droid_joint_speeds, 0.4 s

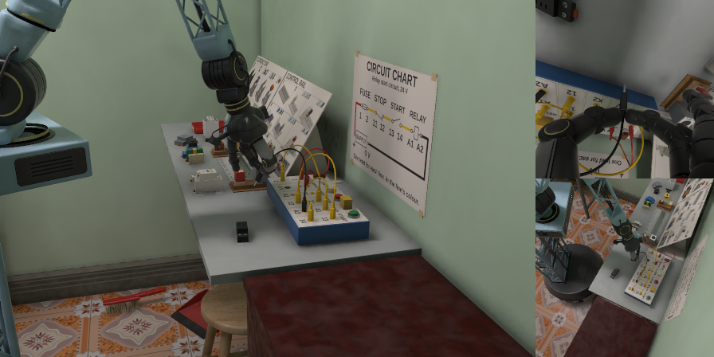R joints 28 27 10 133 -48 0 -55, 594 -161 107, 36 -4 -93, 12 99 1, 3, tips 0 -16 159, 30 95 176, 0 10 161, -30 95 176. Torso joints 566. Camera -226 -1225 565, 58 74 -34, 79 -62 0

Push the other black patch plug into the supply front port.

[-0.09, 0.09, -0.46, 0.21, 0.06, -1.10, -0.75, 1.00, 0.000, 0.000, 0.000, 0.000, 0.000, 0.000, 0.000, 0.000, 0.000, 0.000, 0.000, 0.000, 0.001]
